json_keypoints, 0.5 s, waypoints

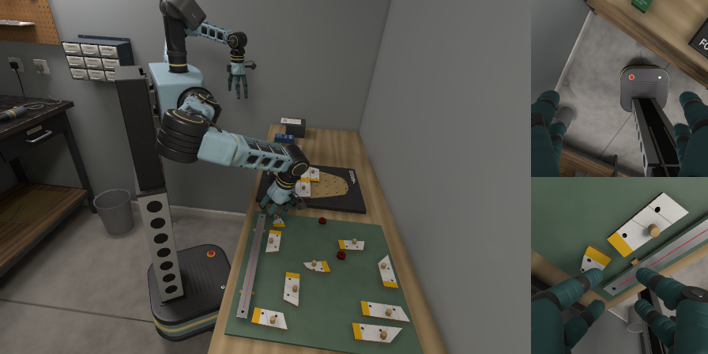R 240 -423 98, -7 25 -97, -95 -31 -1, 31, tips 19 -23 131, 19 24 131, -19 23 131, -19 -23 131. L 342 228 293, 0 0 -100, 0 -100 0, 112, tips 19 66 131, 19 -66 131, -19 -66 131, -19 66 131. Base. Camera -98 -1049 678, 36 76 -54, 91 -40 5
{"right": {"points": [248.7, -453.1, 213.9, 264.4, -415.1, 98.3, 216.0, -430.9, 97.8], "thumb": [18.5, -23.4, 131.4], "index": [18.6, 23.7, 131.4], "middle": [-18.6, 23.4, 131.2], "ring": [-18.6, -23.4, 131.0]}, "left": {"points": [342.0, 228.0, 413.0, 341.9, 162.0, 293.0, 341.7, 293.7, 292.9], "thumb": [18.6, 66.1, 131.0], "index": [18.6, -66.1, 131.0], "middle": [-18.6, -66.1, 131.0], "ring": [-18.6, 66.2, 131.0]}, "base": [0.0, 0.0, 0.000]}

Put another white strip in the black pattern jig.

{"right": {"points": [219.6, -490.4, 179.3, 226.5, -449.0, 64.0, 181.4, -472.5, 64.1], "index": [18.6, 24.3, 131.5], "middle": [-18.6, 23.5, 131.1], "ring": [-18.6, -23.3, 131.0]}, "left": {"points": [342.3, 227.4, 412.9, 342.4, 161.6, 292.9, 342.2, 293.3, 293.0]}, "base": [-0.1, -0.1, 0.000]}
